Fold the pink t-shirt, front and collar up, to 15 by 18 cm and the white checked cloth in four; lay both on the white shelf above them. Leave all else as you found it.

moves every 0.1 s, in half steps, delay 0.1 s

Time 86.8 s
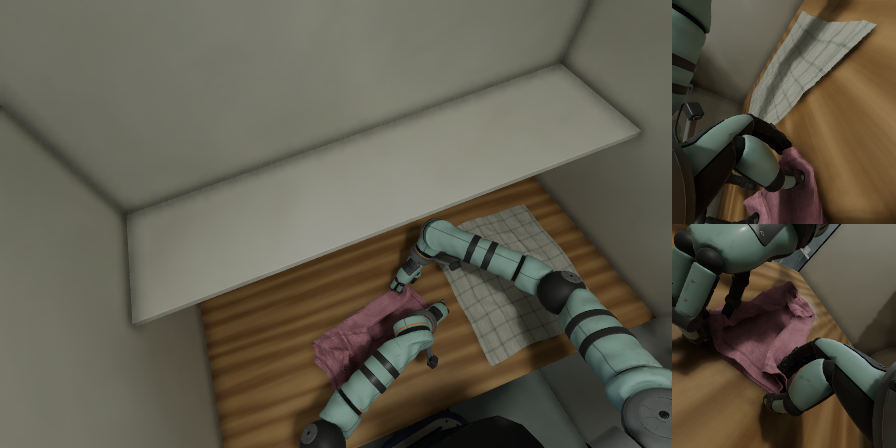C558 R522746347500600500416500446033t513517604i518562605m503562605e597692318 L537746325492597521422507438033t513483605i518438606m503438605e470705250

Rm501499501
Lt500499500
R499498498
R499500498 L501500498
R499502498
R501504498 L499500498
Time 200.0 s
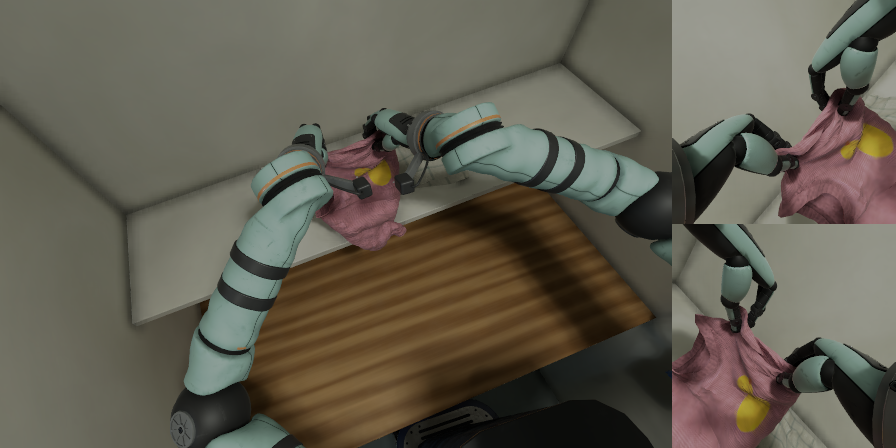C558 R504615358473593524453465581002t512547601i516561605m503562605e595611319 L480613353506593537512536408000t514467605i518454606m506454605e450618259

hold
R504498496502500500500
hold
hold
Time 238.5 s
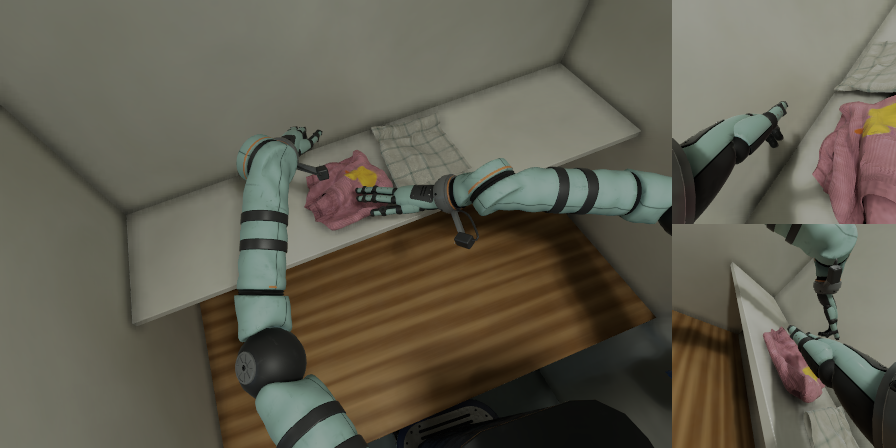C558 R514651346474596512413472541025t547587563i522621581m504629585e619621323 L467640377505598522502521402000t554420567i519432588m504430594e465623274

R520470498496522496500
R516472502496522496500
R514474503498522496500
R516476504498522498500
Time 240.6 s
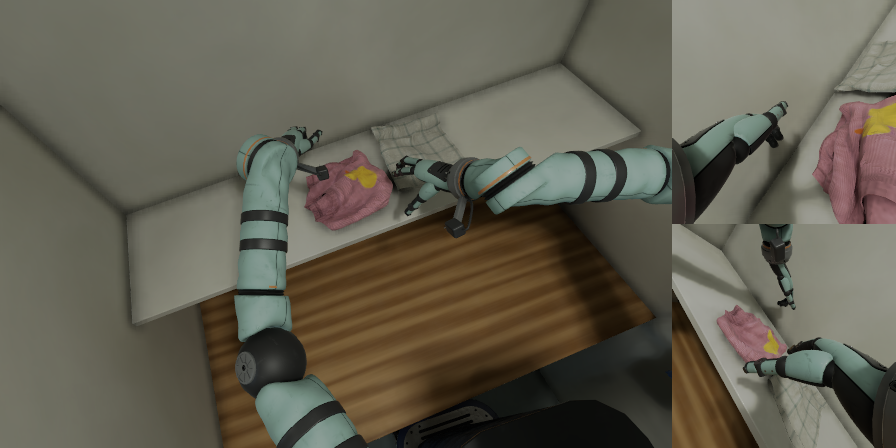C558 R522638350487598517439479576079t526501606i518592603m504594605e617610324 L467640377505598522502521402000t554420567i519432588m504430594e465623274

Rt484482498
Rt494492498
R500498498t494504500i500491501m500494500 L503492492
R496498498498500500500t495512501i500488501m500489500 L506488481500498500500
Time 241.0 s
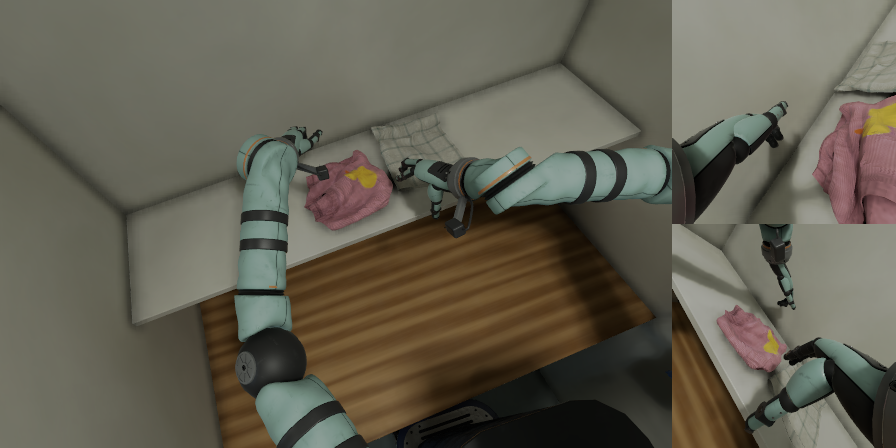C558 R522639350487598517439479576081t516492604i517586605m504588605e617610324 L467640376505598522502522402000t554420567i519432588m504430594e464623273

R488496499496498498500i500488500m500488500 L511484467498494498500
R480496502496496498500t499510500i500489500m500488500 L515480449498490498500
R477496504494496497500t500509500i500489500m500488500 L520480440498490498500
R479498506494496499500t500509500i500489500m500488500 L527486438496490496500
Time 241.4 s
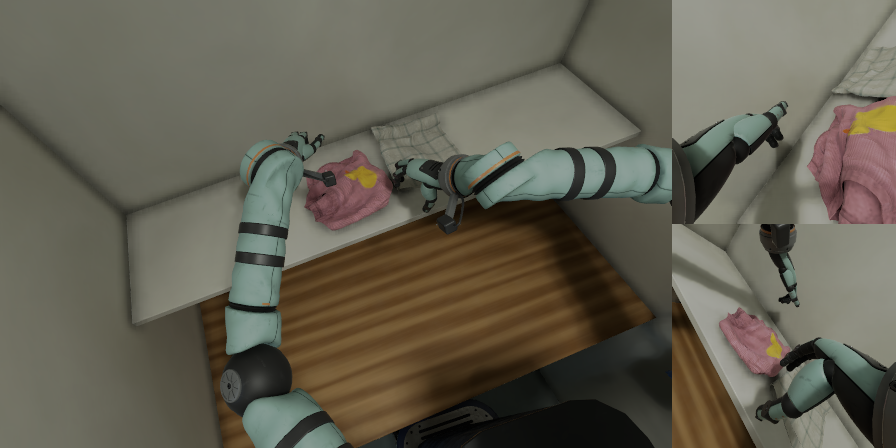C558 R518639351489599513436483575053t513506605i517570606m504573605e612609324 L470637367505598521508521403000t554420567i519432588m504430594e458625267

R481498510494496501500t500510500i500496500m500493500 L530492441494490495500
R482498514494494503500i500496500m500495500 L532496441492492495500
R484500514493492507500t500503500m500496500 L534498443492494497500
R486500515493494507500m500499500 L534502445494492497500
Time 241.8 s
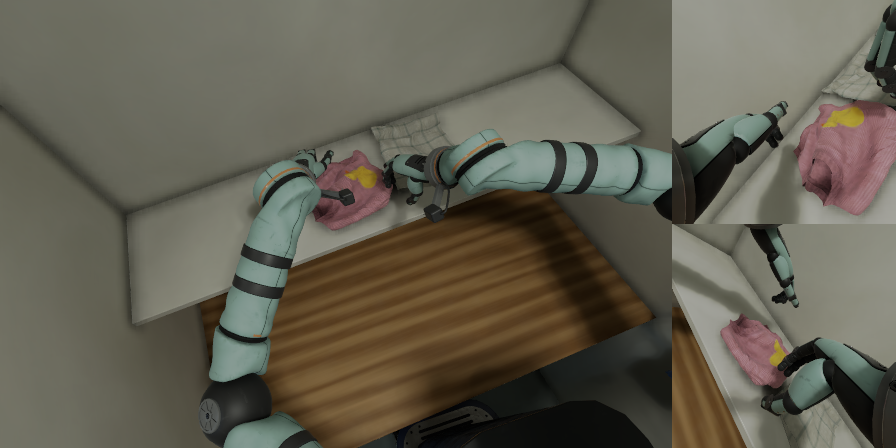C558 R513639353486599507433486573036t513515605i517563606m504564605e608610323 L476636354506598518515517403000t554420567i519432588m504430594e452627260

R489500513493496505500t500509498i500493499m500496499 L529502451494494497500
R493498507496496504500t500501500i501500500m499499500 L520502464494496497500
R500498504t500499500i500501500 L512500479
R502498500t500497500i500503500m500501500 L509498491
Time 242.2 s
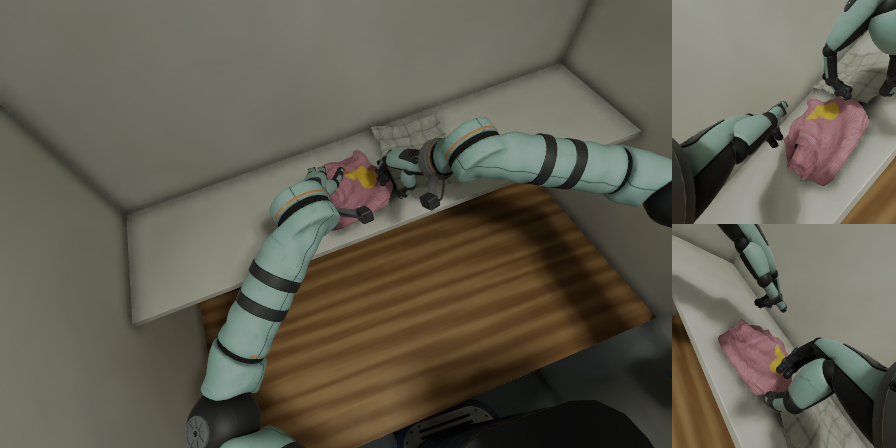C558 R511639356484599503432487572032t513517605i518561605m503562605e606611322 L480637346507599516519514403000t554420567i519432588m504430594e450627256

R502496498500500502500
hold
R504498498
Lt501501501i500500501
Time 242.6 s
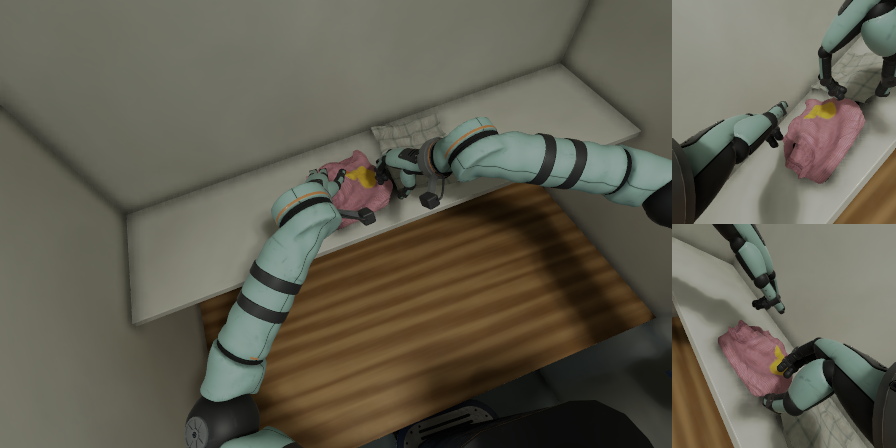C558 R511640356483599502432487572034t513516604i518562605m504563605e606611322 L480637346507599515519514403000t554420567i519432588m504430594e450627256

Lt509514510i500496509m500498502
Lt507540526i499488515m500492507
Lt486564535i499482513m499487509
Lt454571527i499485506m499487507
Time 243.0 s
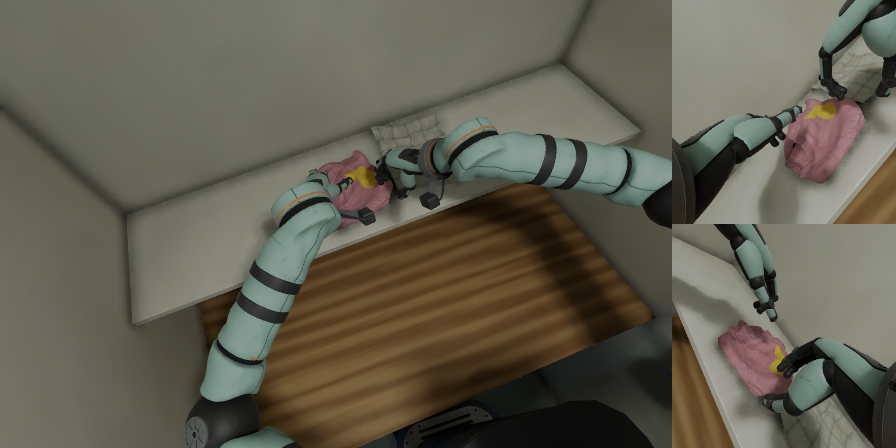C558 R511640356483599502432487572034t513516604i518562605m504563605e606612322 L480637346507599515519514403023t561455591i519419603m504421601e450627256

Lt457551513m500489504
Lt468531500m500494502
Lt485515497
Lt494507498
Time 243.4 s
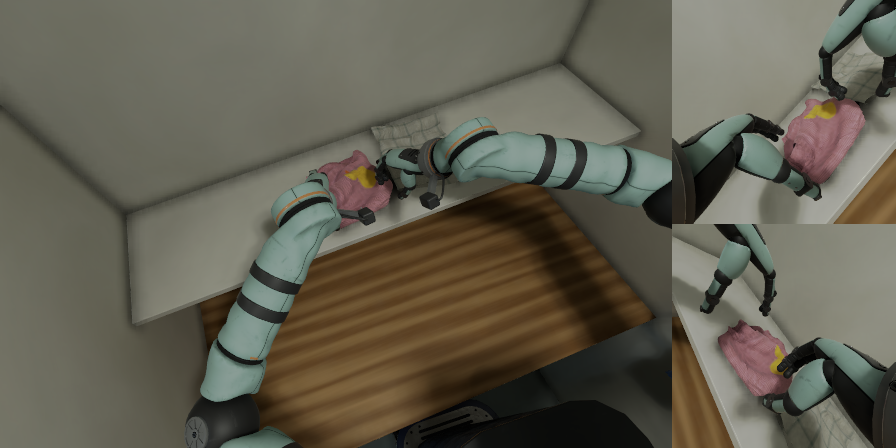C558 R511640356483599502432487572034t513516604i518562605m504563605e606612322 L480637346507599515519514403081t515508604i518411604m504411605e450627256

Lt498494500i499509501m500507500
R500498498 L506500499t499489501i499514501m500513500
R498502500 L508506499t499488500i500514500m500513500
R496506502 L510510501t500488500i500512500m500513501
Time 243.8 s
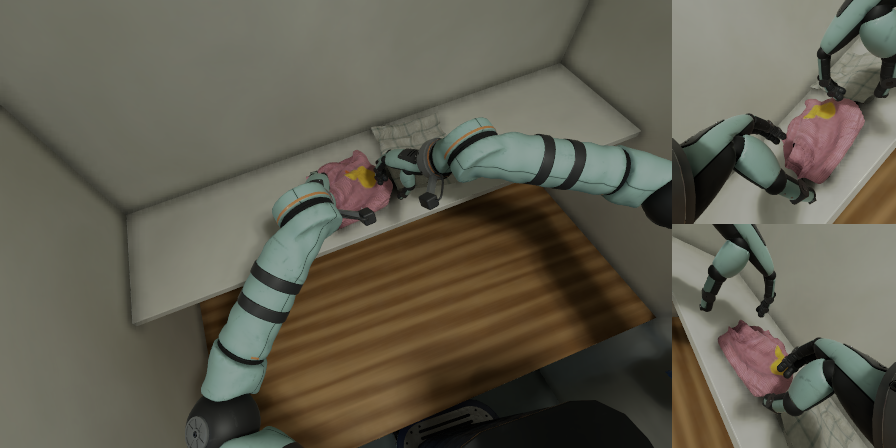C558 R510640356483599502432487572034t513516604i518562605m504563605e606612322 L481638346507599515519514403064t513499605i517424605m504422605e450627256

R494510501 L514512501t500488500i500512500m500512500
R492510501 L514514501t500488500i500506500m500512500
R492508499500498500500 L512512501t500495500i500505500m500505500
R492508499 L512512499t500497500i500503500m500504500
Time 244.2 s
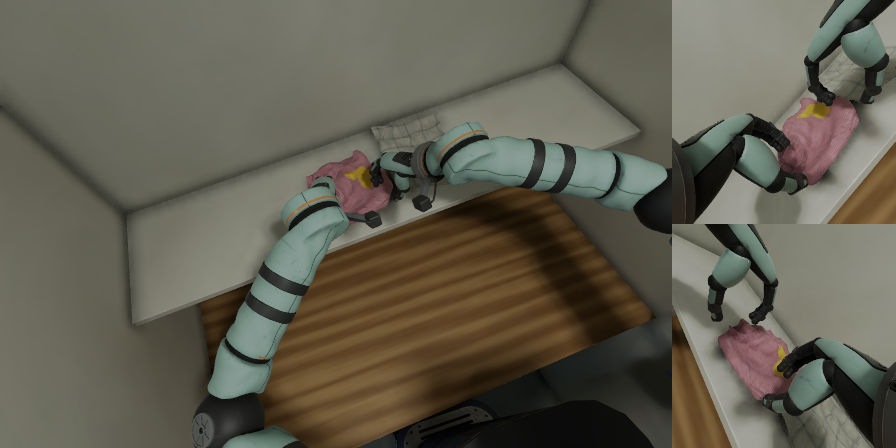C558 R507643357483599502431487571034t513516604i518562605m504563605e603613321 L483642347507599515519513403039t513487605i518435605m504435605e451629257

R494508501 L512512499i500502500m500501500
R494508499 L512512501t501488498i500508499m500505499
R496506500 L512510501t500498500i500501500m500501500
R498504500 L510506499t500491498i500506499m500504499
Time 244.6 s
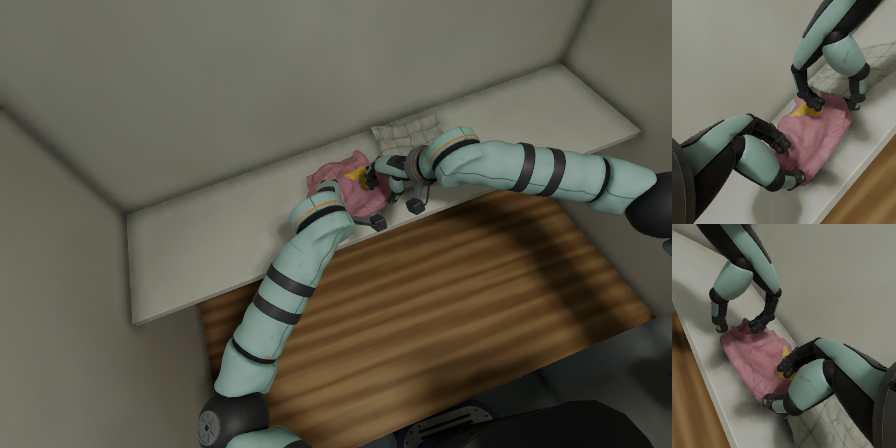C558 R506645357483599502431487571034t513516604i518562605m504563605e601614321 L485645347507599515519513403028t513480604i517440605m504438605e452631257

L506502499t499504501i500497501m500499501
R502498498 L504498498
Lt500505501
Li500499500m500499500
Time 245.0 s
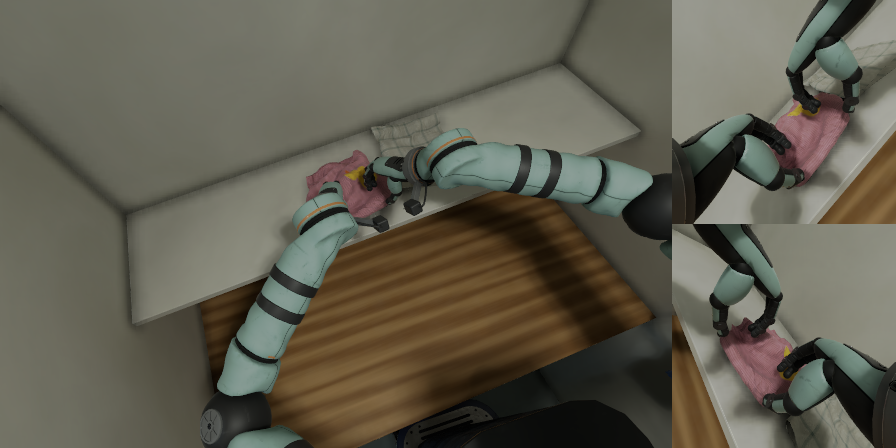C558 R505646357483599502431487571034t513516604i518562605m504563605e600614320 L485646347507599515519514403033t513484605i518438606m504438606e452632257

hold
R502498498 L504500498
R502504498 L504504500
R500510498 L502510500
R498518500 L502518500
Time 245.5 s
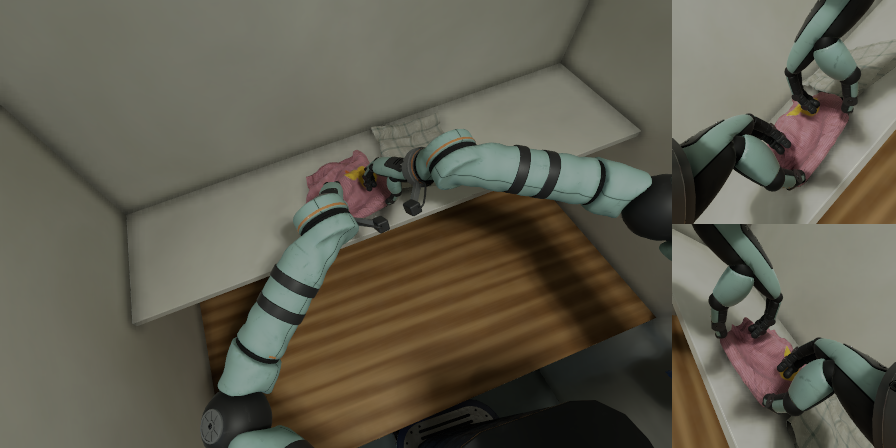C558 R505647357483599502431487571034t513516604i518562605m504563605e600615320 L485647348507599515519514403034t513484605i518438606m504437605e452632257

R498524500 L504522502
R500524500502502498500 L504522502500498498500
R500522500 L502524500
R500522498e494504497 L502524498500500500500
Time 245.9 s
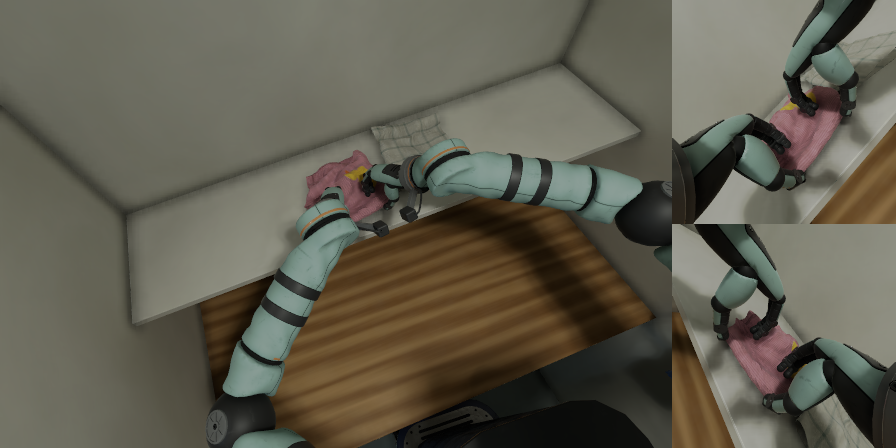C558 R504653358484599503431487572034t513516604i518562605m504563605e598618319 L485653348508599515520513403034t513484605i518438606m504437605e453636256

R502520498e498506498 L502518498
R504512498 L502512498
R504506498 L504506498
hold
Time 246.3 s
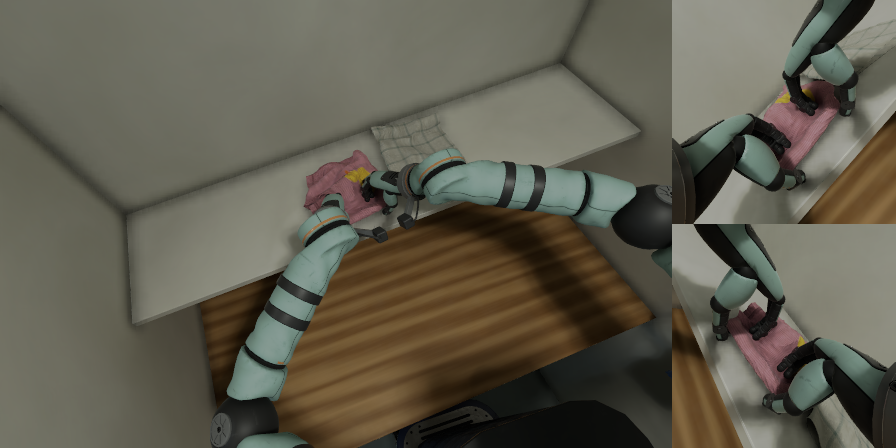C558 R504657358484599503431486572034t513516604i518562605m504563605e598619319 L485657348508599515520513403033t512483604i518438606m504437605e453637256

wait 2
Rm499500501
R502502498
hold
Lt501502500
hold
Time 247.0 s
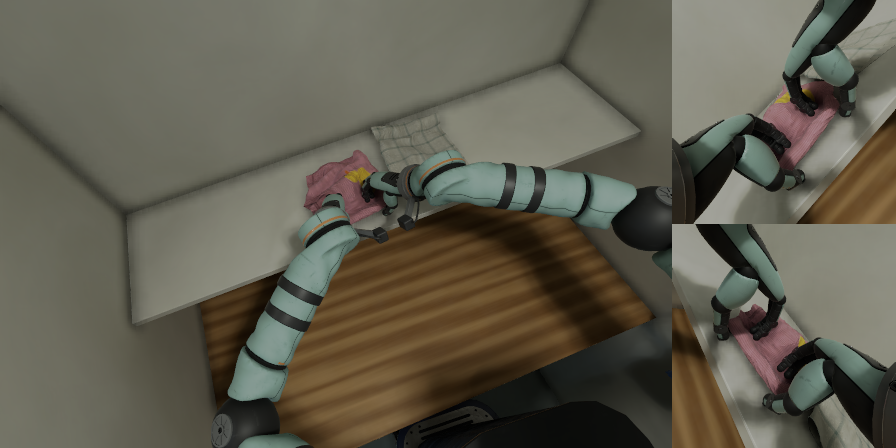C558 R504657358484599504431486572034t513516604i518563605m504563605e598619319 L485657348508599515520513403034t512484604i518438606m504437605e453637256

hold
Rm501500501
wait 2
Rt500504500i500496500m500495500 Lt500496501i500506500m500505500
hold
Rt500504500i500496500m500495500 Lt500495500i500506500m500505500
Rt500504500i500496500m500495500 Lt500494500i500506500m500505500
Ri500496500m500495500 Lt500493500i500506500m500505500
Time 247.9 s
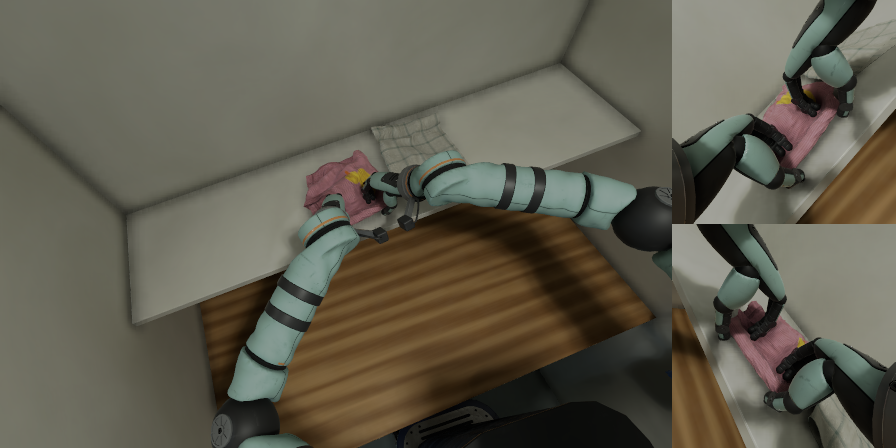C558 R504657358484599503431486572026t513520604i518558605m504558605e598619319 L485657348508599515520513403025t512481605i518444606m504442605e453637256

Rt500504500i500496500m500495500 Li500507500m500506500
Rt500504500i500495500m500495500 Lt500494500i500507500m500506500
R504502500t500504500i500495500m500495500 Lt500493499i500507499m500506499
Rt500504500i500495500m500495500 Lt500493499i500508499m500506499
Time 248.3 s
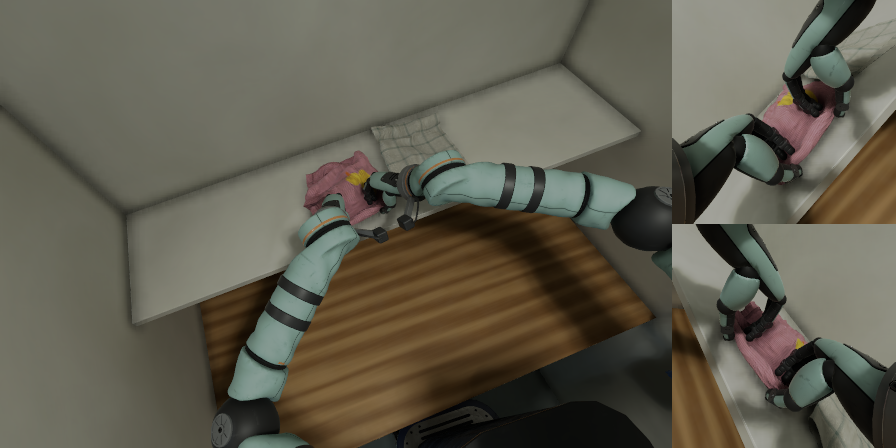C558 R503657358484599503431486572016t513525604i518552605m504553605e598619319 L485657348508599515520513403010t513474605i518453606m504450605e453637256

R504502498t500504500i500495500m500499500 Lt500493500i500507499m500505500
Rt500504500i500495500 L504500498t500495500i500506499m500504500
Rt499504500i500494500 Lt500494500i500506498m500505500
Rt499505500i500494500 Lt500492499m500501500
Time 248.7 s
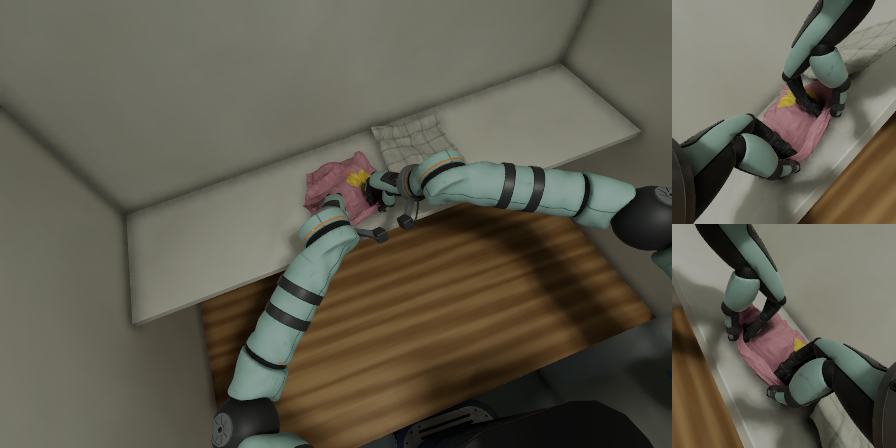C558 R503657358484599504431486571010t513528605i518548606m504553605e598619319 L485657349508599515520513403003t513471606i518457606m504453606e453638256

Rt500505500i500493499 L502502498t501490497i499507498m500503499
Rt500506500i500491498 Lt502476490i497516493m500508496
Rt500507500 Lt504465481i496524487m500512494
Rt500507498m500498500 L502500498t505461477i496526485m501513493
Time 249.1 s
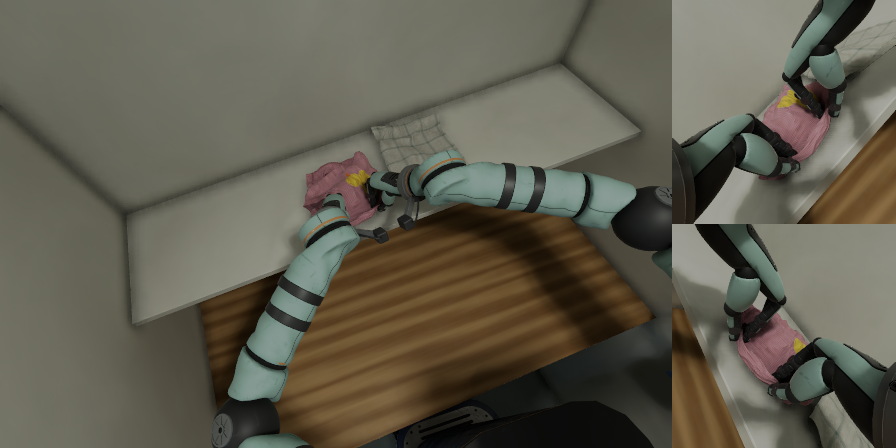C558 R504657358484599503431486572006t513530606i518544606m504553605e598619319 L485657349508599515520514403001t513470606i519458606m503455605e453638256

Rt502522491i497484493m500492497 L502500498
Rt504534482i496476487m500488495
Rt505538477i495473484m500487494 L500502498
Rt505538478
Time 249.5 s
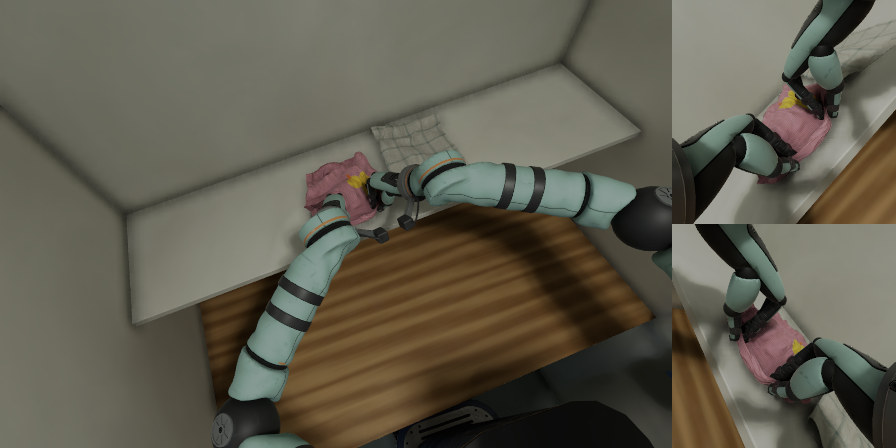C558 R503657358484599503431486572002t513532605i519543606m504549604e598619319 L486657348508599515520513403000t512469605i518457606m501456605e453638256

Rm500490496
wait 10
R504496500 L500494500
R504486500 L500486500
R504474502502502502500 L500474502500502500500
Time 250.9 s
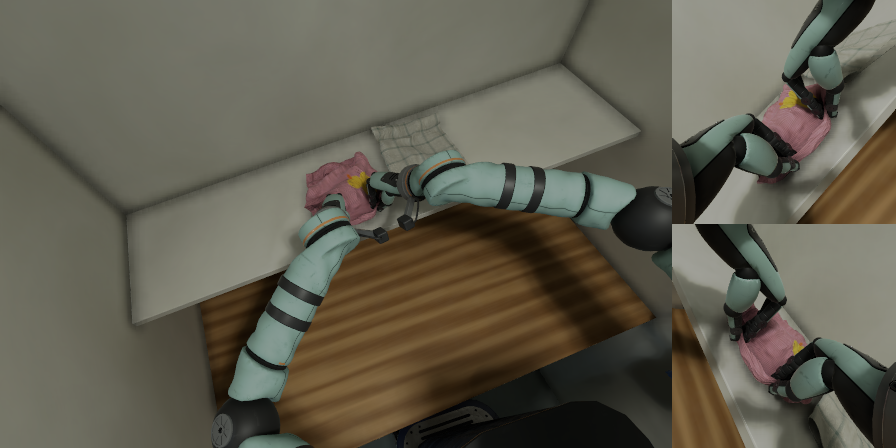C558 R503656358484599503431487572001t513532605i518543606m503548604e598619319 L485656349508599515520513403000t512469605i518457606m501456605e453637256

R502462502 L500462502
R502458500502500502500 L498456502
R502458500502502502500 L498458502502502502500
R502460504502504502500 L498460504
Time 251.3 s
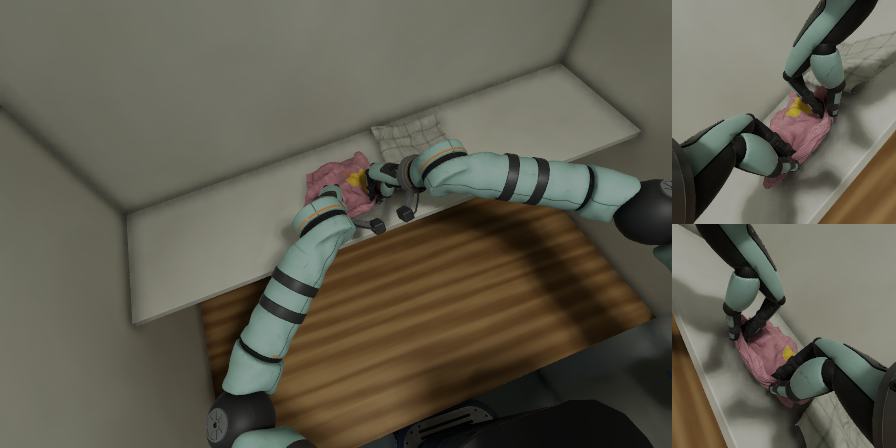C558 R503649359483598504432485572001t513532605i518543606m503548604e598615320 L484649350508599515518513403000t512469605i518457606m501456605e453632258

R499460506502504502500 L497460508502504500500
R499462508502504502500 L497460510502504500500i496527484
R497462510502506502500 L495462512504504502500
R497462512502506502500 L495462512
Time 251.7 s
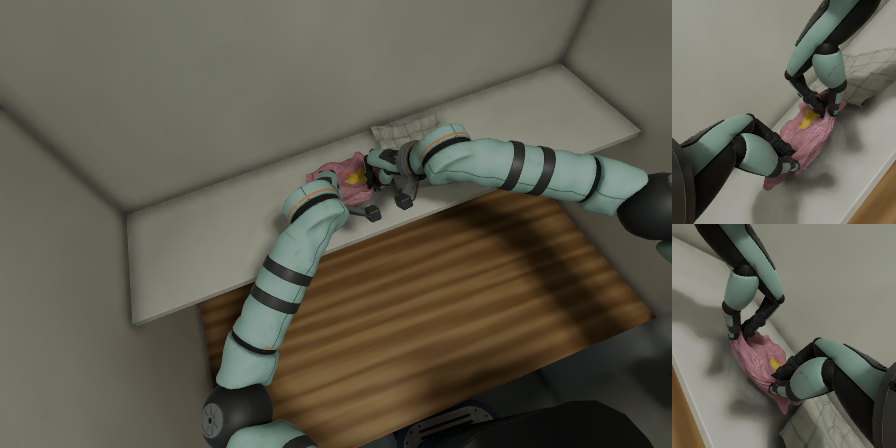C558 R502641361481598506435483574001t513532605i518543606m503548604e596611319 L483641352508598516516515402000t513469605i518457606m501456605e453628260

R497462510502504502500 L495462512504502500500
R497462510502504502500 L495462512504504500500
R497462510504504502500 L495464512504502500500
R499462510504502502500 L495462514504500500500
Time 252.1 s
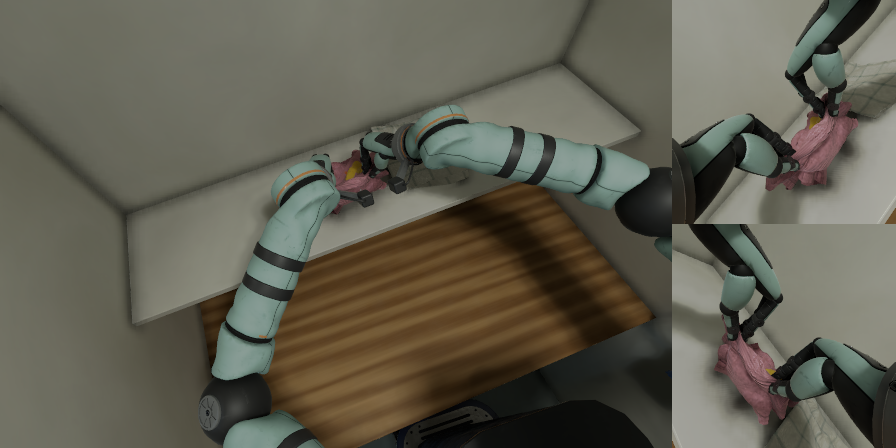C558 R500633364480598508438481576001t513532605i518543606m503548605e593606318 L481633355508598519513518402000t513469605i518457606m501456605e454624262

R499464512504502502500 L495464514506500501500
R499466512504502502500 L497464514506500503500
R499468510504500504500 L497468512504500502500
R501474508504500504500 L497474508504500500500
